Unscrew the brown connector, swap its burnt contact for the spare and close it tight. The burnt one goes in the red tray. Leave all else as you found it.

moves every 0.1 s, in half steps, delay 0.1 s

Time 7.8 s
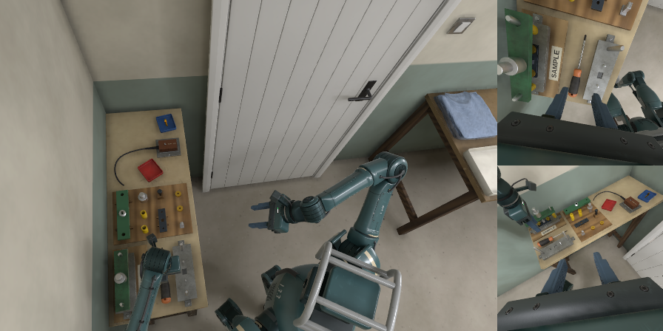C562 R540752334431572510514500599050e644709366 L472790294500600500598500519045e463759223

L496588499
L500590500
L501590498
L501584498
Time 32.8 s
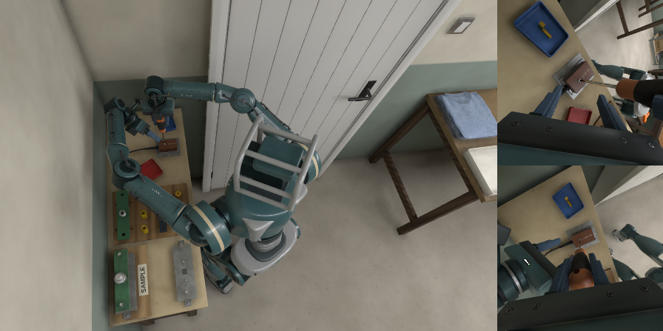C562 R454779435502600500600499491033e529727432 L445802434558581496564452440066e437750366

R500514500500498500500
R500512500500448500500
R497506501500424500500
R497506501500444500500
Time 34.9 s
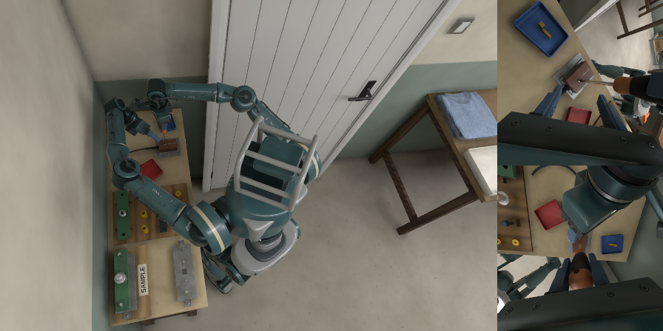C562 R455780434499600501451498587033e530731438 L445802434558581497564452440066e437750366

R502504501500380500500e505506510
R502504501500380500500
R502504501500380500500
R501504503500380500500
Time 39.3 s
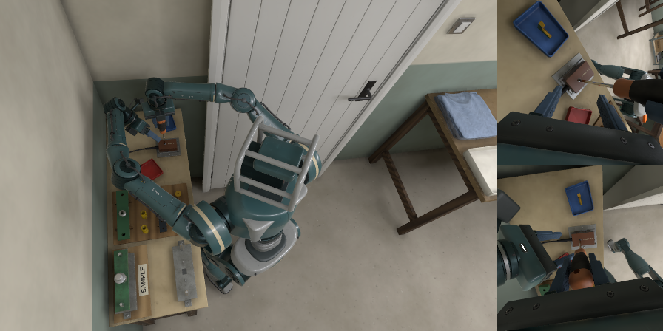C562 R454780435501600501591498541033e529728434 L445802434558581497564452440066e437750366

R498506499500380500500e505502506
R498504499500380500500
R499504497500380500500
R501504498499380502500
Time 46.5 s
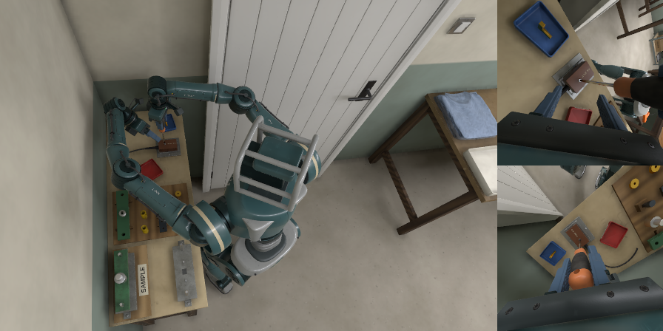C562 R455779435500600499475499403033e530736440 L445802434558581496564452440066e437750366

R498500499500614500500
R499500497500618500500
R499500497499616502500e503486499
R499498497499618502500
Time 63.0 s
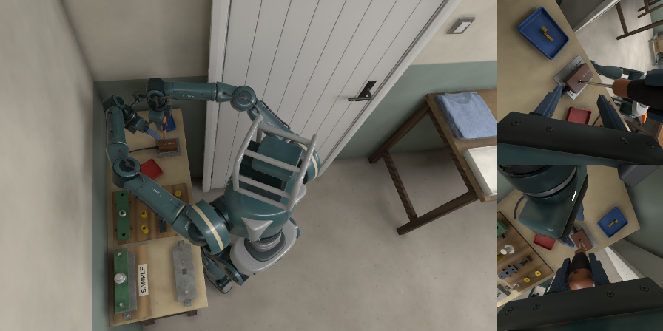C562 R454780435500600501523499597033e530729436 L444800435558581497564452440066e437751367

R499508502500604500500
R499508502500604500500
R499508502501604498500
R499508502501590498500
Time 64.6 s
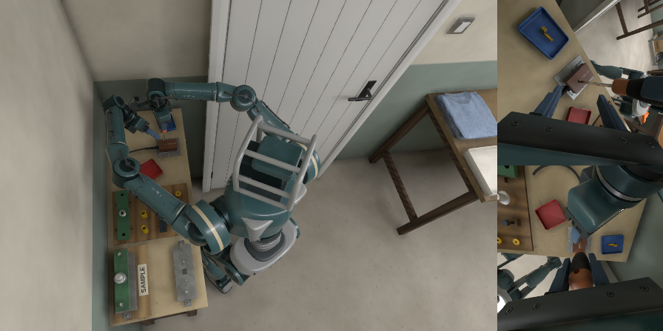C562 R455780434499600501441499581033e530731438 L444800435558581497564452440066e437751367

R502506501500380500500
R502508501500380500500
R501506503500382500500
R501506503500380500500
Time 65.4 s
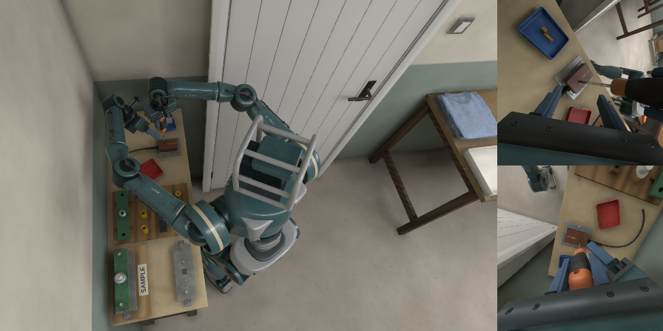C562 R455780434499600499432499426033e531734441 L444800435558581497564452440066e437751367

R500486500500424500500
R500480500500462500500
R500486500
hold
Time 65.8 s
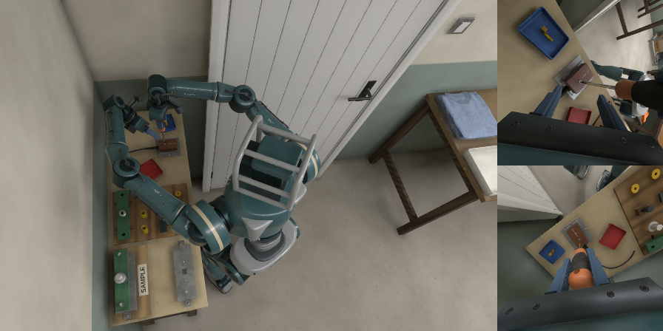C562 R455778435500600498483498402033e530735440 L444800435558581497564452440066e437751367

hold
R507466492
R515434478 L501500496503504503500
R529432455 L500502479514520521500
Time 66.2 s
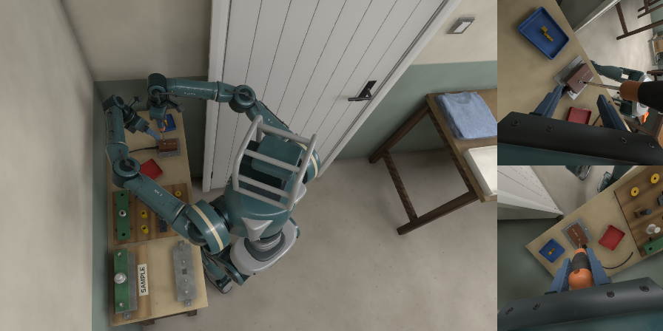C562 R456774434500600498486498401033e530733440 L444800436558581496564452440066e437751367

R541448437 L498504461525538539500
R546456428501498498500 L498504453526550550500
R548458427 L499504451523556553500
R548458427500500500500e524464497 L499502451517558552500e490452451
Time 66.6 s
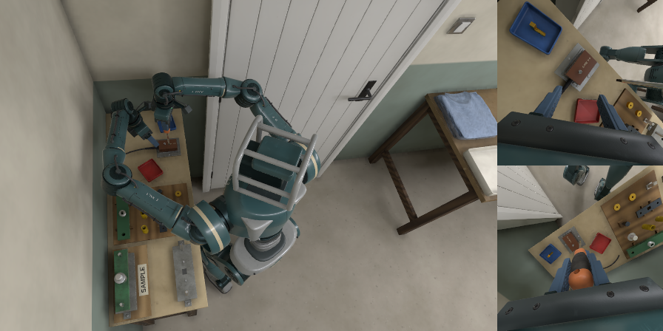C562 R464762422500600499486499401033e535725441 L444801428535594498556477420066e432743356

R545458430e521464494 L498500453512556550500e498454460
R530472453e511478493 L500500468504536533500
L499500489501512511500
hold
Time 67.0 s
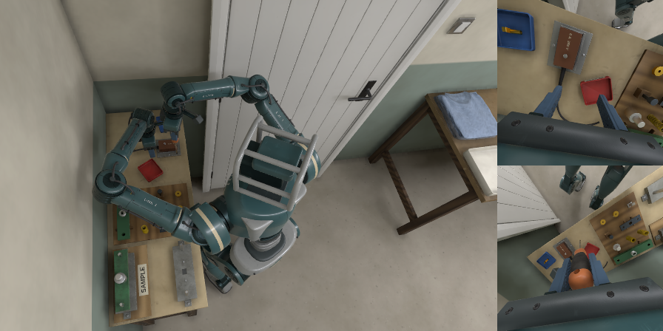C562 R473753408500600499486499401033e539719440 L444801419500600500526500403066e431735347

hold
L503500499
hold
R500500500 B500498499
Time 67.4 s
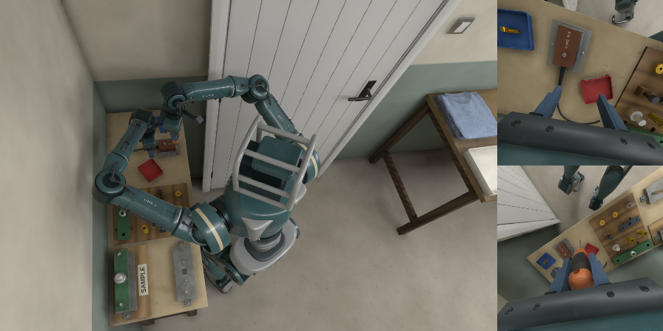C562 R473754408500600499486499401033e539719440 L444801419500600500525500403066e431735347

B501492496
B503484493
B504476490
B504473488
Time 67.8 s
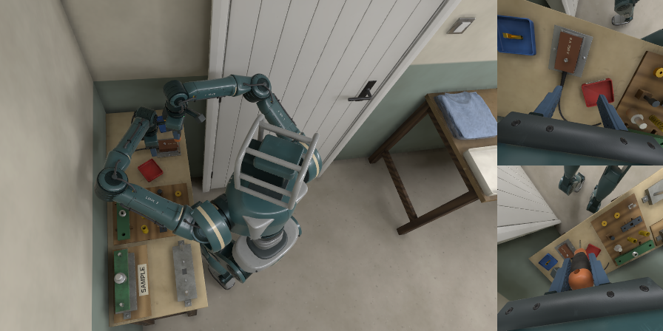C562 R475754411500600499485499401033e542719442 L447802423500600500524500403066e433735351

B503475488
B503480491
B502488495
hold
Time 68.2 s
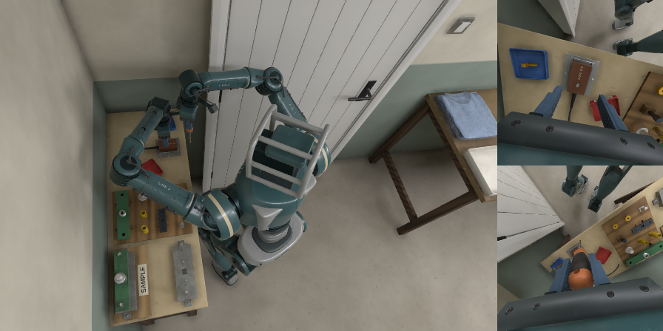C562 R485754422500600499482499402033e552719451 L457802435500600500521500402066e441735363

hold
hold
hold
hold
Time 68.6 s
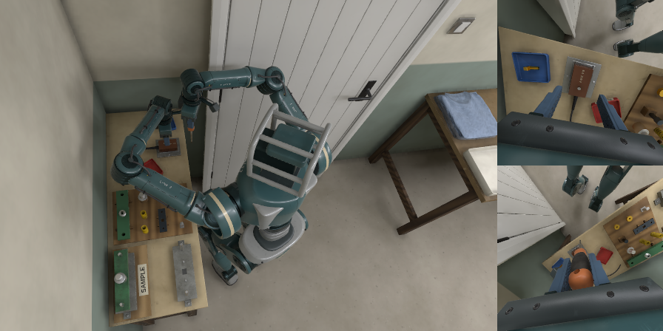C562 R486754423500600499481499402033e553719451 L457802435500600500521500402066e441735364

hold
hold
L502530501
L502558501
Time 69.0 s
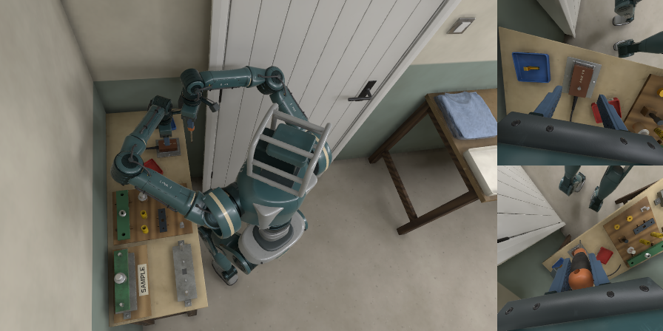C562 R486754423500600499481499402033e553719451 L457802435500600500521500402066e441735364

L502564501
L500554500500502500500
L501542498
L501530498
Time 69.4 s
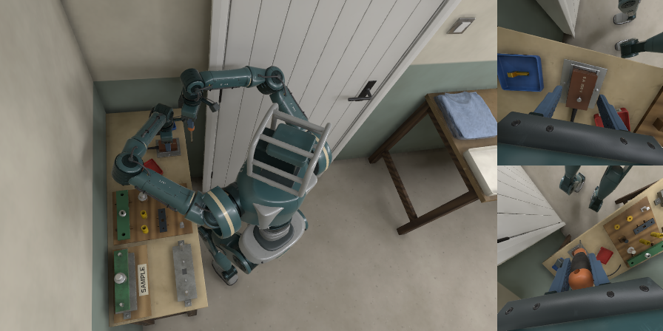C562 R486754423500600499481499402033e553719451 L457815436500600500520500402066e440740366

L500514500
hold
hold
L500500500500500500472
hold
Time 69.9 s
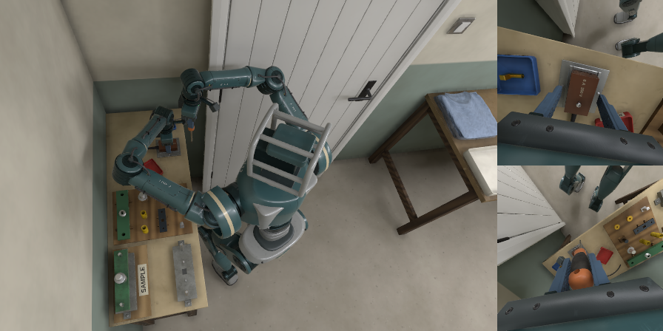C562 R486754423500600499481499402033e553719451 L458818435500600500520500402066e440742366

hold
hold
hold
hold
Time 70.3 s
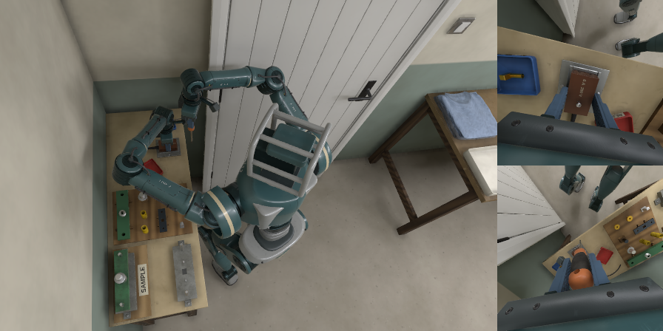C562 R486754423500600499481499402033e553719451 L457818435500600500520500402046e440742366

hold
L500492500
L500484500e503486499
L500478500
L500472500
L500460500
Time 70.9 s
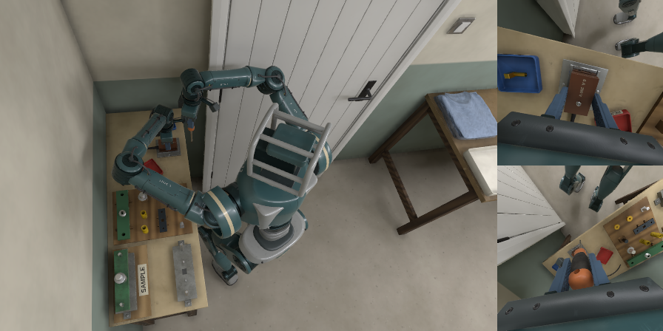C562 R486754423500600499481499402033e553719451 L458815436500600500520500402046e440740366

L500452500
L500466500
hold
hold
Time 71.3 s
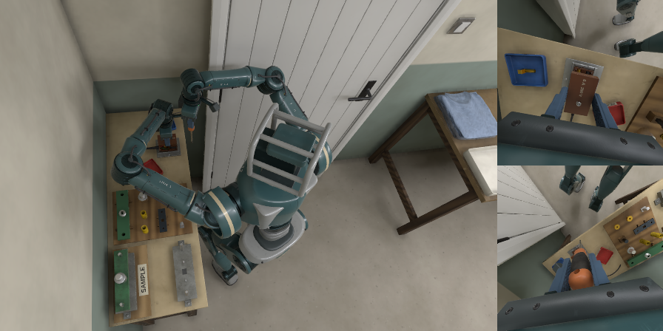C562 R486754423500600499481499402033e553719452 L458807435500600500520500402046e441737364

L499500502
L494500505500504500500
L460502521500532500500
L422504540500560500500
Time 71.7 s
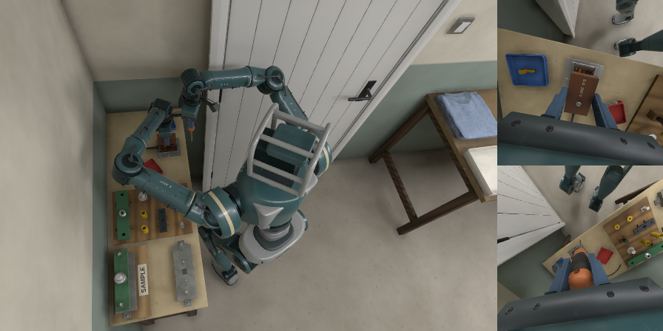C562 R486754423500600499481499402033e553719452 L456807436500600500516500401046e441737365

L405506550500572500500e508526534
L407510548499572502500e514528542
L422522540501562503500e514532542
L445538529502546501500
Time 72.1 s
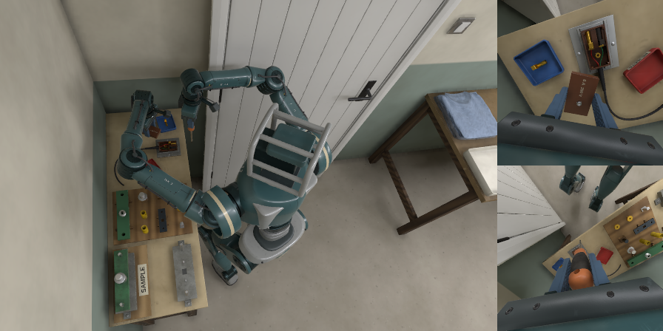C562 R486754423500600499481499402033e553719451 L437808446500600499465500406046e442743372

L468554515502526501500
L489562507
L499550502499502502500
L500532500
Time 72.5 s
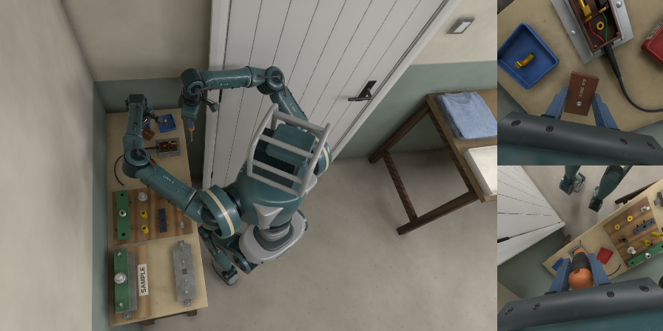C562 R486754423500600499481499402033e553719451 L431820449500600500450500413046e444751377

L501516498
hold
hold
L500502500500500500513
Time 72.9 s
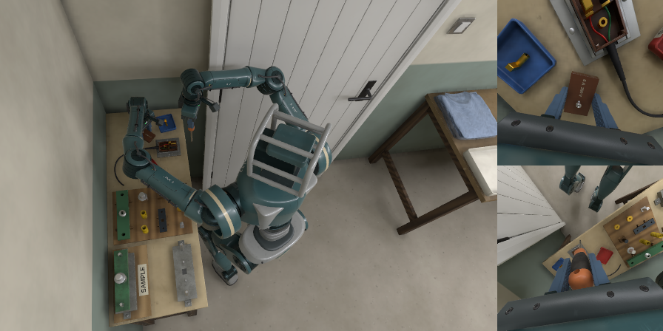C562 R486754423500600499481499402033e553719451 L431823449500600500450500413046e444753377

hold
hold
hold
L500492500
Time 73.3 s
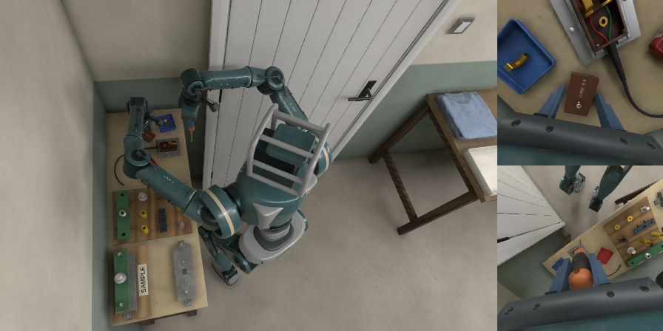C562 R486754423500600499481499402033e553719451 L431823449500600500450500413059e444754377

L503456499
L509420497500506500500e499454489
L531422487500526500500
L556450476500548500500
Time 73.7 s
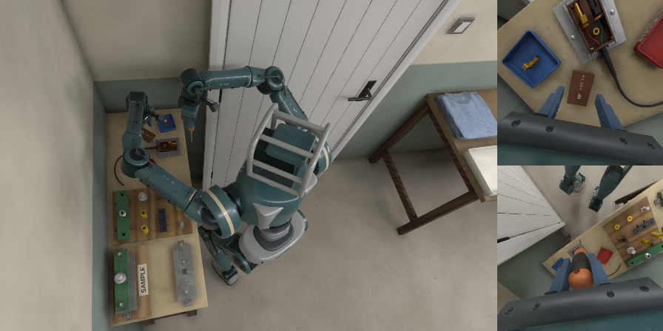C562 R486754423500600499481499402033e553719451 L432812449500600500446500416059e443749376

L579474464498566499500
L591486458498576499500e488480465
L598492456501580498500e491484470
L593494458501576498500e493490477
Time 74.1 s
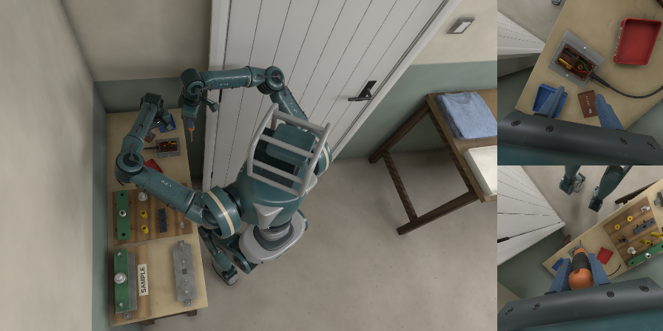C562 R486754423500600499481499402033e553719452 L450807441499600500412499453059e441743368

L557496474498546499500
L519498491498516499500
hold
hold
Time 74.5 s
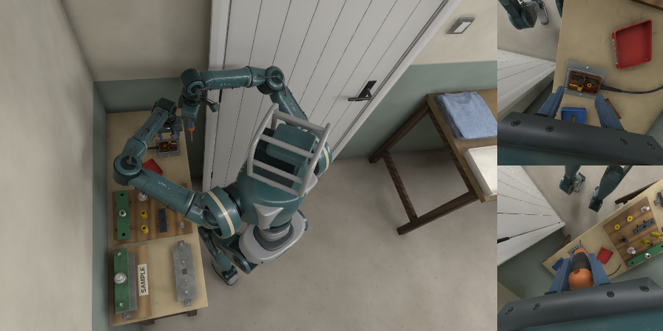C562 R486754423500600499481499402033e553719451 L460806436499600500402499480059e440741365

L502510494501500498460
L504520489
L502524488
L501522490
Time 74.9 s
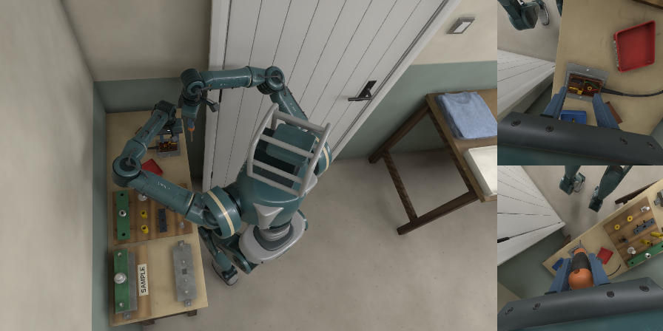C562 R486754423500600499481499402033e553719451 L461808435500600500402500480045e439742364

L500522494
L501522496
L501522496
L501522498
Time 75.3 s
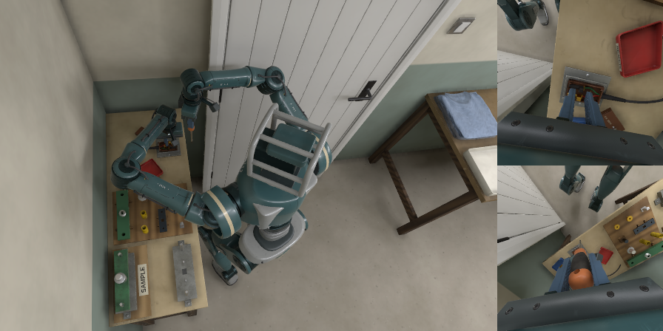C562 R486754423500600499481499402033e553719451 L461813433500600500402500480019e438744363

L500524500
L500526500
L500518500
hold
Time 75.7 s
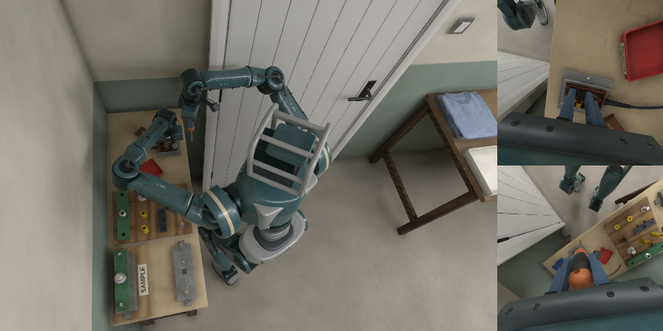C562 R486754423500600499481499402033e553719451 L461819433500600500402500480019e438747364

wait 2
L500498500500500500482
hold
L500500500
hold
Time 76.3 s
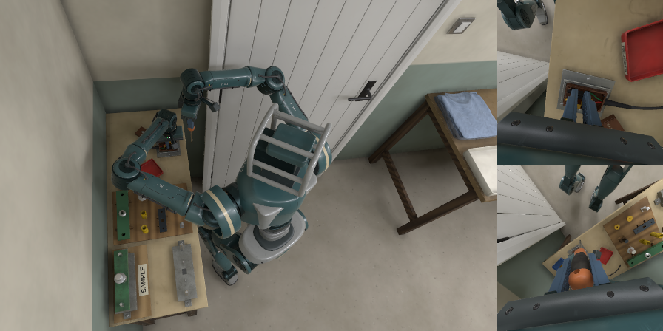C562 R486754423500600499481499402033e553719451 L461819433500600500402500480009e438747364

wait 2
L500496500
L500486500e503484499
L499466497e502478494
L497448495e501476490
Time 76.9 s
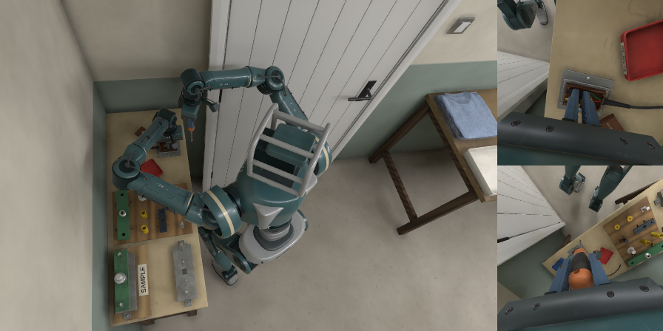C562 R486754423500600499481499402033e553719451 L461817433500600500402500480008e438746364

L482450477500494500500
L462472448500486500500
L446494424500480500500
L441504414498478499500
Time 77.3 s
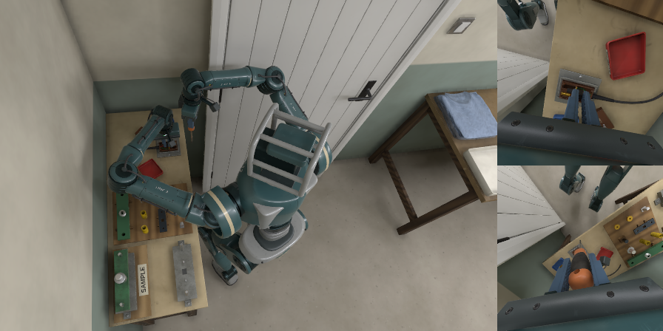C562 R486754423500600499481499402033e553719451 L457808428500600500403500475008e437742356

L440508412498478499500e488508404
L440508412499478502500
L454506433499484502500
L479504466498492499500
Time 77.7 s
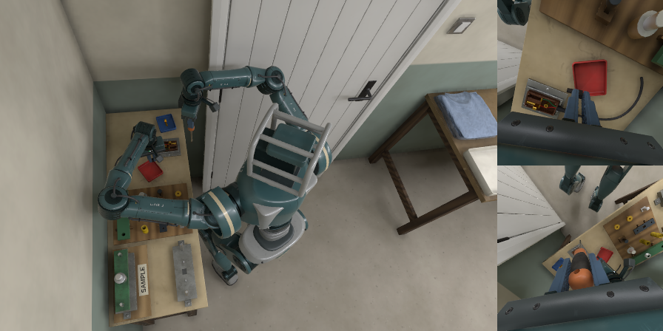C562 R486754423500600499481499402033e553719451 L444810409500600501409500459008e434745335

hold
L499500502
hold
L500514500
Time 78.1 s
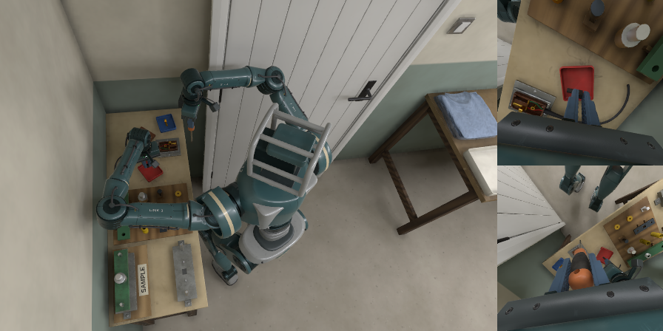C562 R486754423500600499481499402033e553719451 L441810404500600500410500456008e434746331

L501540496
L499552496
L499542497
L500522500
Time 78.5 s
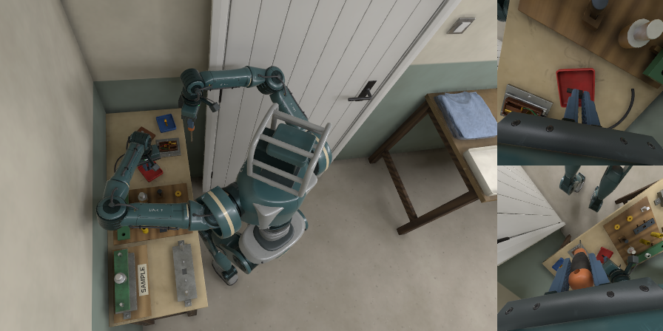C562 R486754423500600499481499402033e553719451 L441817404500600500410500456008e433749331

hold
L500502500
hold
hold
L500500500500500500513
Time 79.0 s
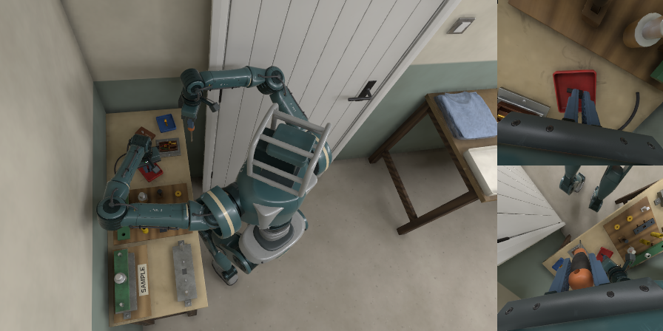C562 R486754423500600499481499402033e553719451 L441820404500600500410500456008e433750331

hold
hold
hold
L502480507500506500500
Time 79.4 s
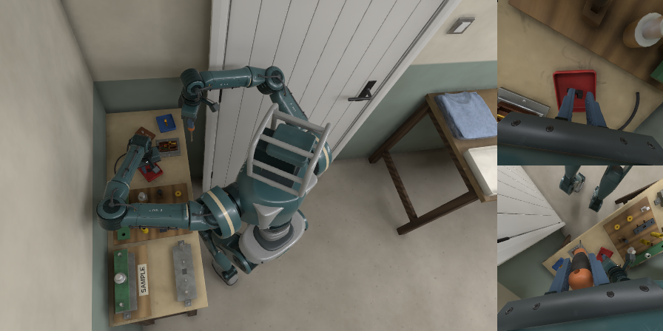C562 R486754423500600499481499402033e553719451 L441820404500600500410500456021e433750331

L502444520500514500500
L506436546500534500500e504468541
L514464582500562500500e504474579
L516490608500580500500e509488606
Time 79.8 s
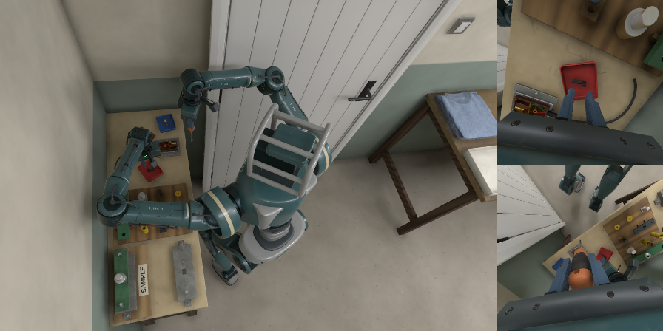C562 R486754423500600499481499402033e553719451 L441813407500600500407500463021e434746335

L518500615500586500500e516498614
L518500615500588500500e525504613
L518498617502588501500e533512613
L518500617502588501500e543516610
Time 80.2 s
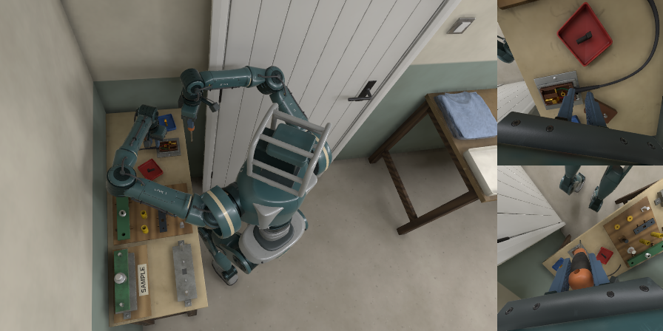C562 R486754423500600499481499402033e553719451 L445810433500600499405501530021e437745360

L518500615502588501500e552518607
L517498610502584501500e562520603
L513500605500580500500e575522599
L510500589500568500500
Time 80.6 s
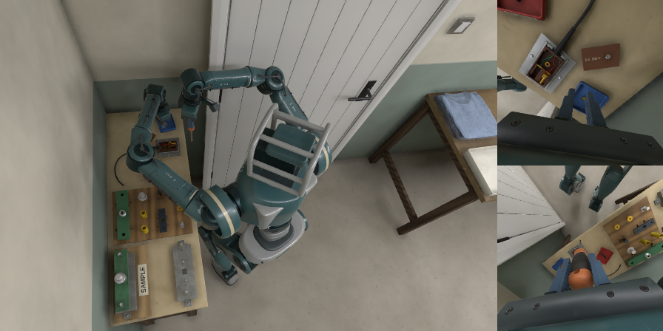C562 R486754423500600499481499402033e553719451 L449809458500600500443500582021e449749384

L507500550502540501500
L501500515
hold
hold
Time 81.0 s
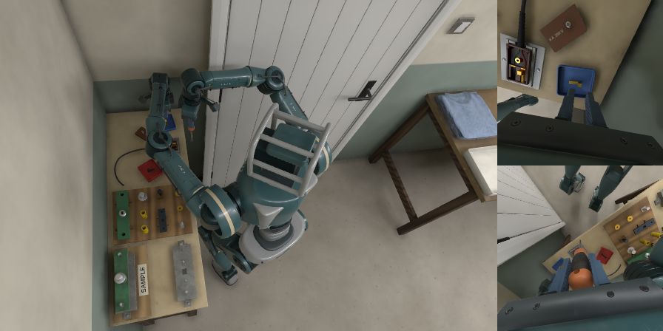C562 R486754423500600499481499402033e553719451 L451809470501600500472501596021e459752396

hold
L498506499500498500500
L499530497500488500500
L499556496499478502500
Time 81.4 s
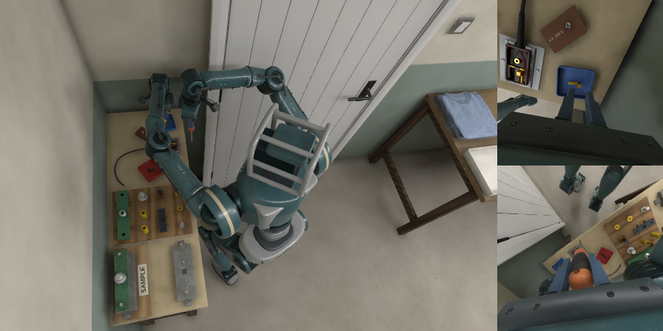C562 R486754423500600499481499402033e553719451 L450810470500600500470500595021e459752396

L499556496499484502500
L498536499
L500518500
hold
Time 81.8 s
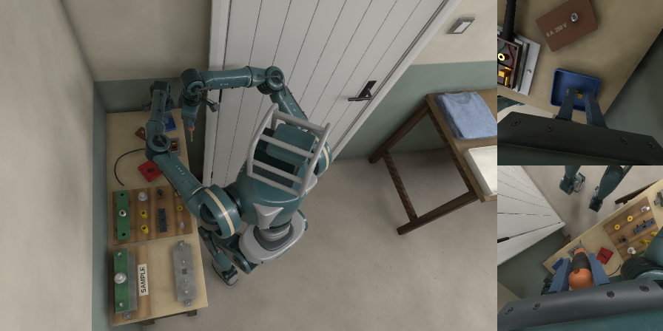C562 R486754423500600499481499402033e553719451 L450820469500600500462500592021e458757395

L500500500
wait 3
L500500500500500500479
hold
hold
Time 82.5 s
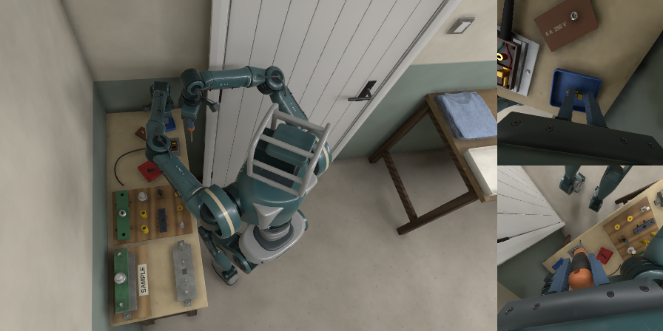C562 R486754423500600499481499402033e553719451 L450820469500600500462500592019e459758395

hold
hold
hold
L500488500
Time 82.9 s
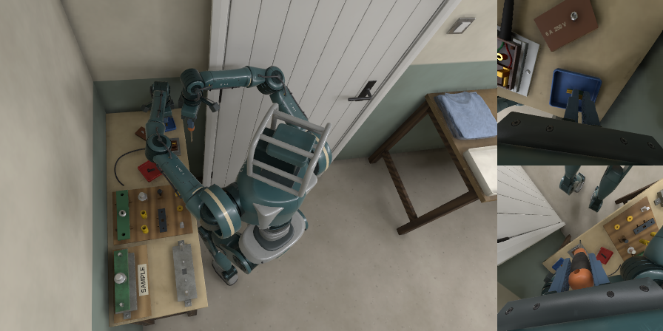C562 R486754423500600499481499402033e553719451 L450820469500600500462500592008e459758395

L500466500
L504450489500486500500
L508448467500464500500e467460464
L515460446500440500500e454456446
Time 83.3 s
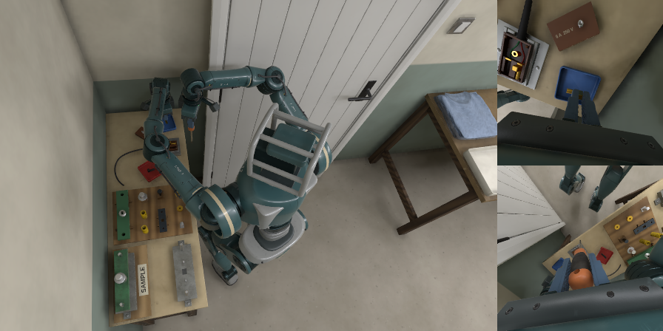C562 R486754423500600499481499402033e553719451 L451814468499600500458500591008e457754394

L519482426501418498500e446464431
L525496416501406498500e448472425
L527500408498400499500e455476423
L527498408498398499500e464476428
